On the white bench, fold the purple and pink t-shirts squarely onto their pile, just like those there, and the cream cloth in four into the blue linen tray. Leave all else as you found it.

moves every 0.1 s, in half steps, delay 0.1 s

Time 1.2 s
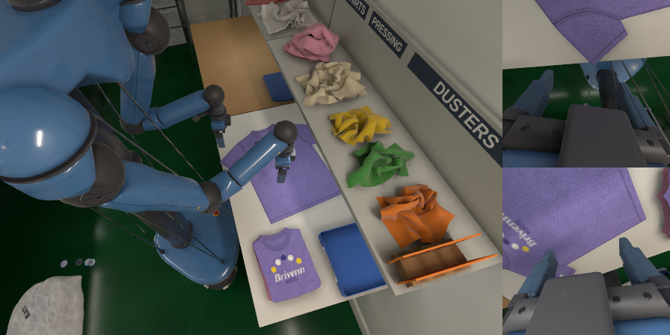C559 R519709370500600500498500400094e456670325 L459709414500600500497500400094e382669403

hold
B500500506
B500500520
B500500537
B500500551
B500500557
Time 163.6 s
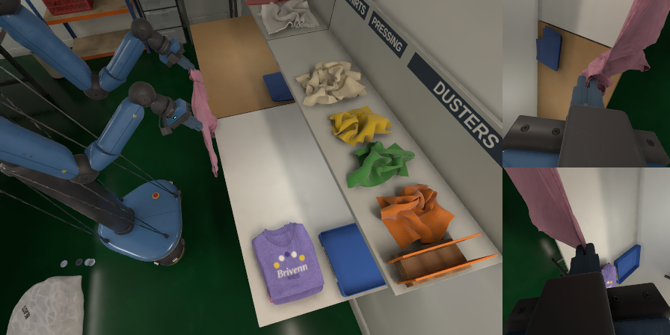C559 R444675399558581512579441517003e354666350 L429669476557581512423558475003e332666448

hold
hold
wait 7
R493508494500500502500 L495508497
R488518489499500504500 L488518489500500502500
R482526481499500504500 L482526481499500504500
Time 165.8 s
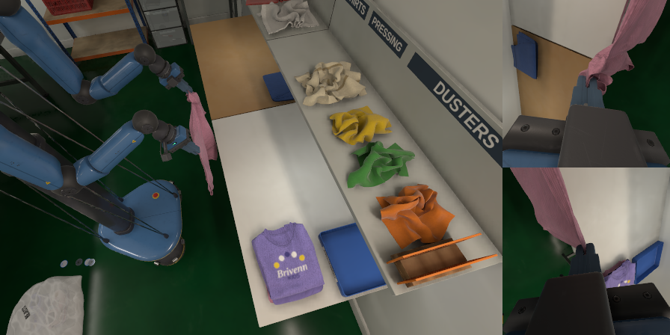C559 R439694384551586511584448518003e342668340 L424688461550586511418551474003e321668443

R506522467500500502500 L506522468
R504516474500500502500 L504516474500500502500
R504510483 L503512480
R502506492
R500502498
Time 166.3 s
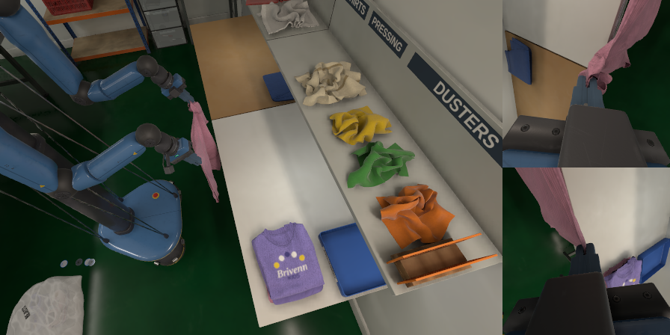C559 R440700376549586511585450518003e340668339 L425694452549587511417550474003e321668443

hold
hold
hold
L500500498
hold
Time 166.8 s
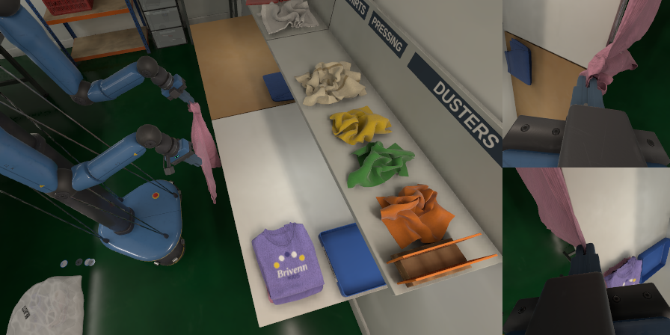C559 R440700376549586511584450518003e340668339 L425694452549587511417550474003e321668443

hold
hold
hold
hold
hold
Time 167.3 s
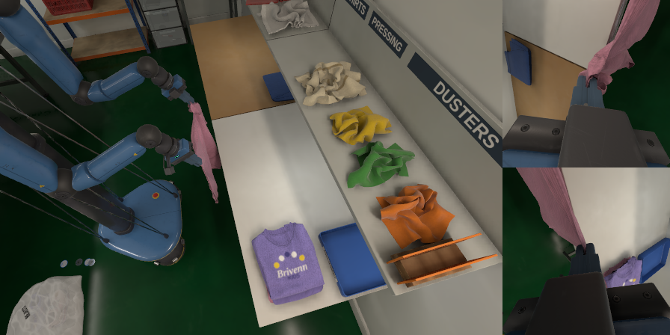C559 R440700376549586511584450518003e340668339 L425694452549587511417550474003e321668443

hold
hold
hold
hold
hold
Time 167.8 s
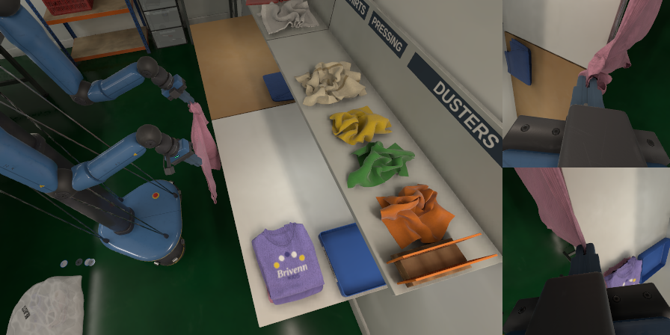C559 R440700376549586511584450518003e340668339 L425694452549587511417550474003e321668443

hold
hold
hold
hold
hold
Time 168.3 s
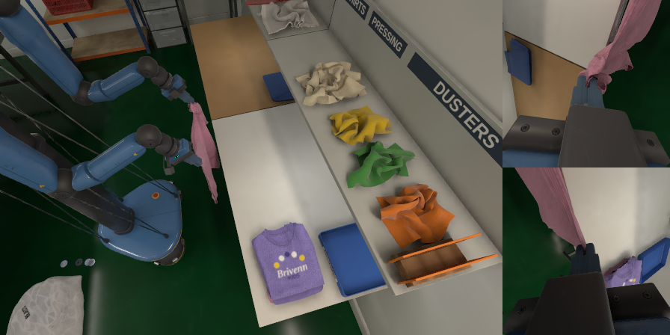C559 R440700376549586511584450518003e340668339 L425694452549587511417550474003e321668443

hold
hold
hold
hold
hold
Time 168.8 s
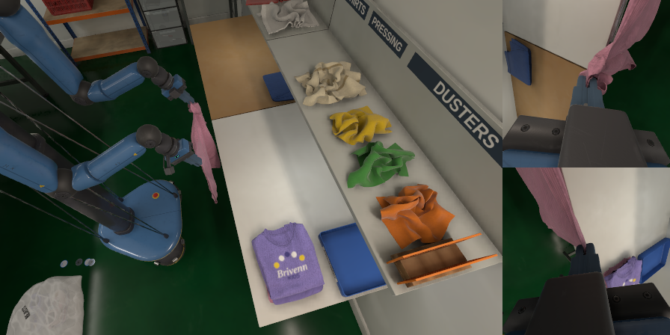C559 R440700376549586511584450518003e340668339 L425694452549587511417550474003e321668443

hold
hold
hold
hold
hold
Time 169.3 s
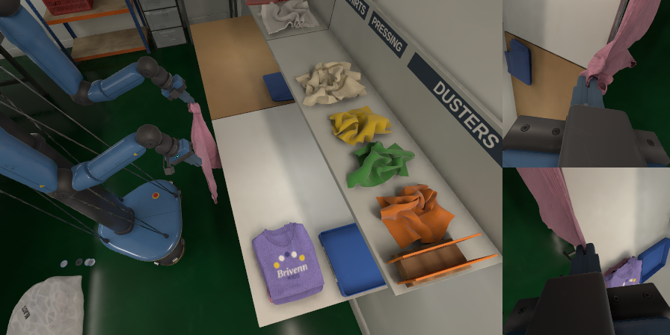C559 R440700376549586511584450518003e340668339 L425694452549587511417550474003e321668443

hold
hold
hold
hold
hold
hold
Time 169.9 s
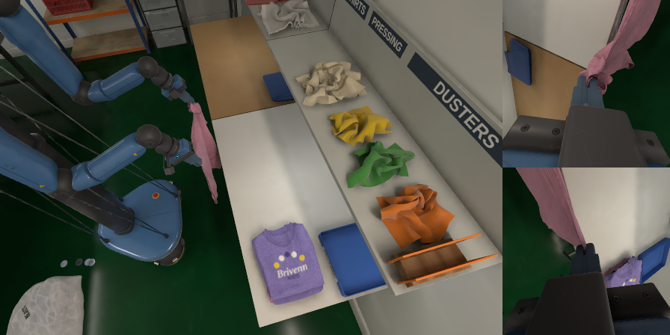C559 R440700376549586511584450518003e340668339 L425694452549587511417550474003e321668443

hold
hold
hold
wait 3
R509502498 L508502500
R519504499 L521506499
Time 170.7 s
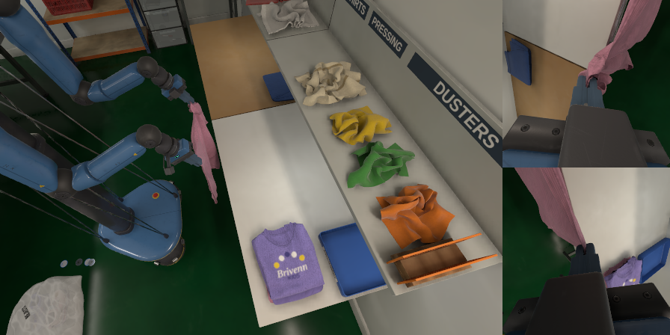C559 R440700376549586511584450518003e340668339 L425694452549587511417550474003e321668443

R530508497 L533512498
R536512497500500498500 L542516498500500498500
R540512496 L544516497
R539512493 L543516494500500498500
R537512493500500498500 L543518494501500496500
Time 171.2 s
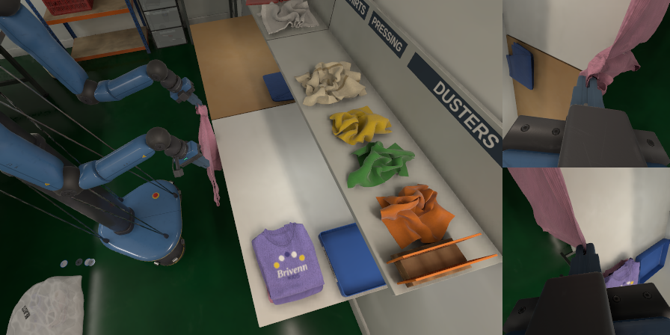C559 R449703375550586511584449518003e346668341 L434698451549586511418550474003e328667443

R535514492 L541518494
R535514492500500498500 L539518493
R535516492500500498500 L541520494499500498500
R535516492501500496500 L539522493499500496500
R533518490501500494500 L539522491501500496500
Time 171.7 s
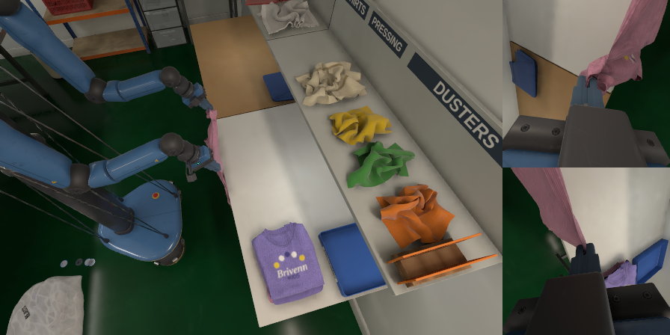C559 R459707372551585511583448518003e353667342 L446703450551585511419552474003e337666442

R530518489501502494500 L537522491501500494500
R530518487501502494500 L536524488501500494500
R530520487500500494500 L534524488501500494500
R530522489 L536526488501500494500
R528522486501500496500 L538526489501500494500
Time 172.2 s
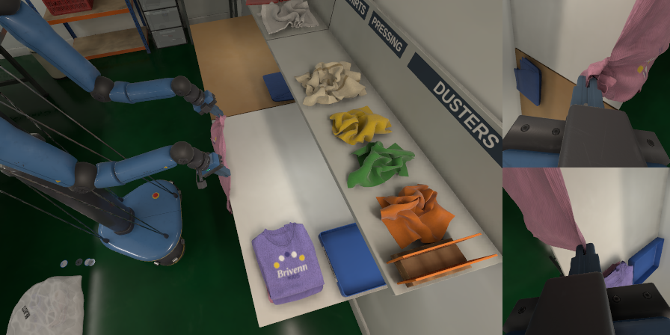C559 R468713369556582512581443517003e358666342 L457710447555582512421556474003e344663441

R530520487501500494500 L536526486501500496500
R530520487501500494500 L536524486501500496500
R530520487501500494500 L536522488501502494500
R532520487501500494500 L538522489501502494500
R534520488501500494500 L540520489501500494500
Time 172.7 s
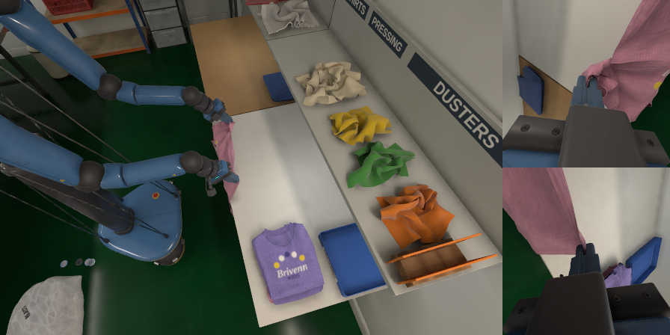C559 R477719365559580513578439516003e364664342 L467718443559580513424560475003e354659440

R536518488501500494500 L542518490500500494500
R534518488501500494500 L540518489501500494500
R533516490501500494500 L537516491501500494500
R530514489501500494500 L533514492501500494500
R523510491 L526510494501500496500
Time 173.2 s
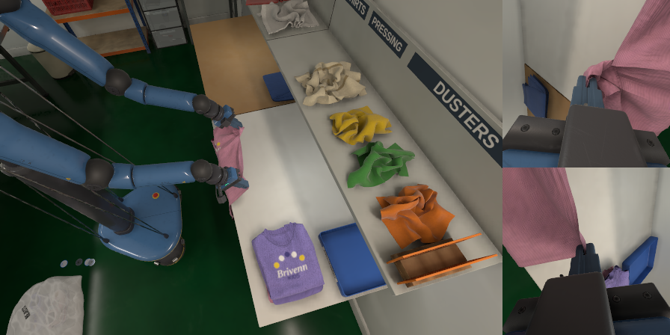C559 R486725362563576514575435516003e372661342 L479723440563576514427565476003e366652438

R516506496499500496500 L518506494501500496500
R507502498
hold
hold
hold
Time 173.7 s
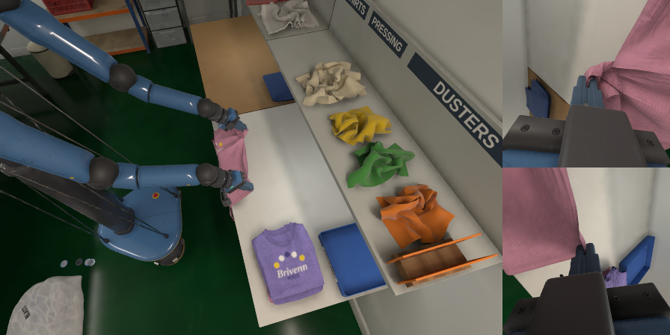C559 R490726361565574514573433516003e376659342 L483725439565574514429567476003e372647437

hold
L502500500
B503499500
B507498500
B511497500
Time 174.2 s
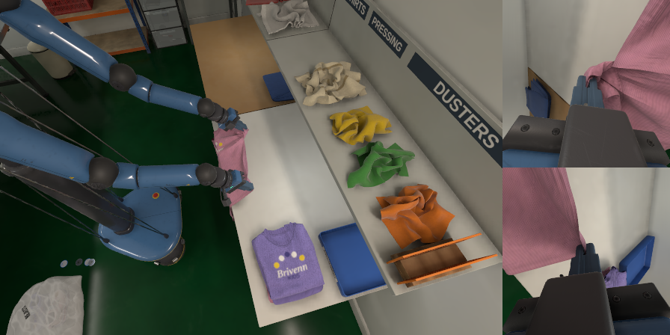C559 R490726361566574514573433516003e376659342 L483725439565574514429567476003e373647437

B514496500
B518495500
B520494500
B523493500
B525493500
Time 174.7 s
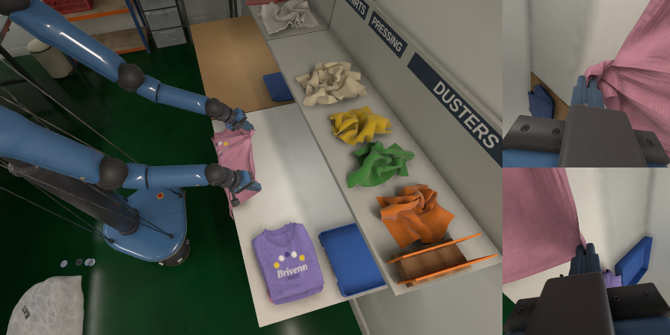C559 R498726360566574514573433516003e385659341 L491725438565574514429567476003e382647436

B527492500
L500500500 B529491500
B531491500
B532491500
B533491500
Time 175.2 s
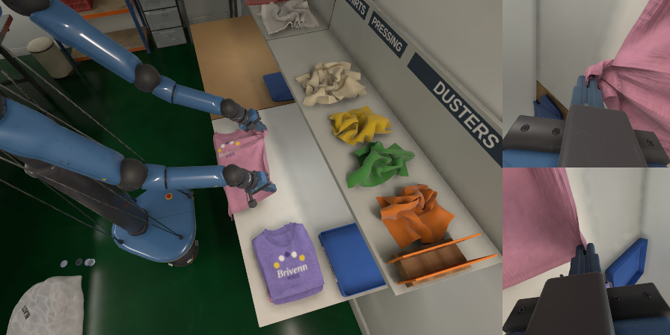C559 R513726359566574514573433516003e401659340 L506725437565574514429567476003e398647435

B533490500
B532490500
B531491500
B531491500
B530491500
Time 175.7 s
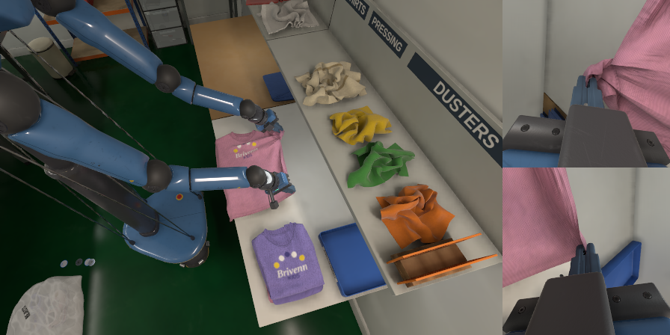C559 R534726357565574514573433516003e420659339 L527725435565574514429567476003e417647433

B528492500
B525493500
B523493500
B520494500
B517495500
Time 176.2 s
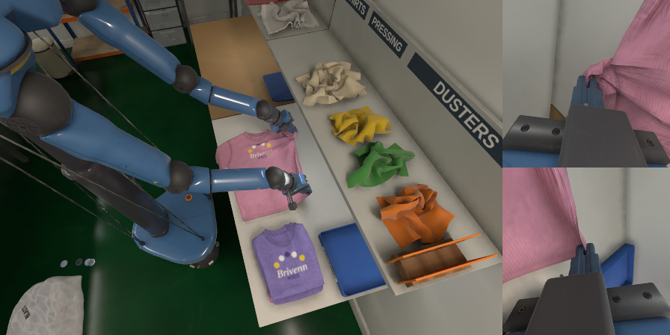C559 R550727356565574514573433516003e436659337 L543725434565574514429567476003e432647432

B514496500
B511497500
B507498500
B503499500
hold
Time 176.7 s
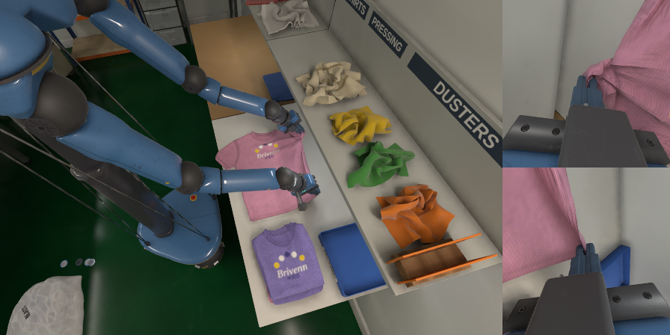C559 R557727355565574514573433516003e443659337 L550725433565574514429567476003e440647432

hold
hold
hold
hold
hold
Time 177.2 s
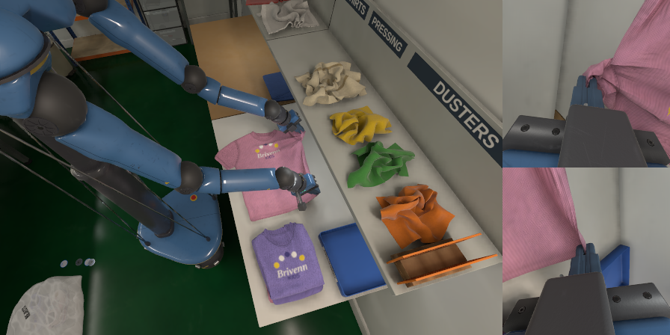C559 R557726355566574514573433516003e443659337 L550725433565574514429567476003e440647432

L500498500
Re496510499 Le492516500
R498496500e494520499 Le487528501
Re492524498 Le485534500
Re494526499 Le485534500
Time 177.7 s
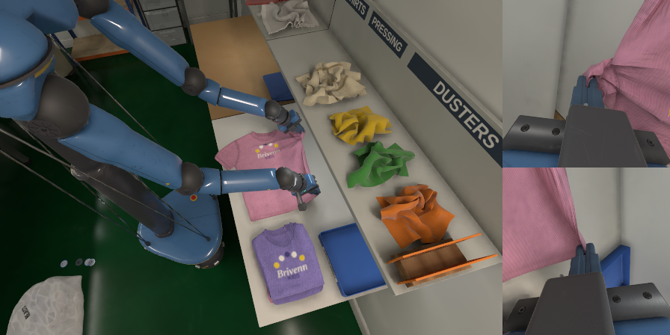C559 R557726355565574514573433516003e442661337 L550725433565574514429567476003e438650432

Re494532499 L500498500e485540500
Re492536498 Le485544500
Re494540499 Le487546501
Re494542499 Le489548501
Re496542499 Le489548501
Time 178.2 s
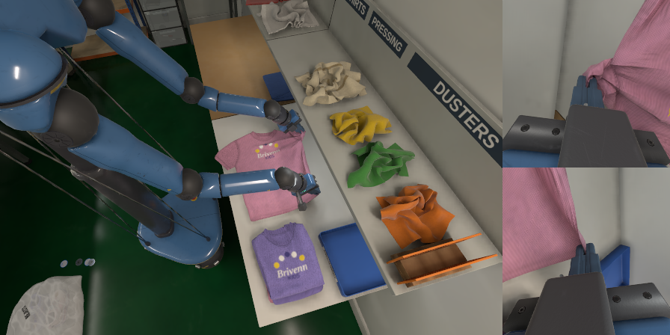C559 R557726355565574514573433516003e440670336 L550725433565574514429567476003e435661432

Re498540500 Le494544500
Re498540500 Le494542500
Re500540500 Le496542501
Re500540500 Le498542500
Re502540500 Le498542500
